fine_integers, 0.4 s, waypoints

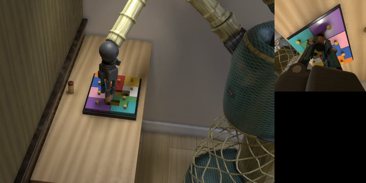R 741 -204 111, 0 0 -100, 37 -93 0, 25. Camera 1086 1117 1291, -27 -71 -65, -95 29 7
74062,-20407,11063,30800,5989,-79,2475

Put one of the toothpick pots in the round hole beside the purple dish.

74029,-20379,10336,30802,5969,-124,0
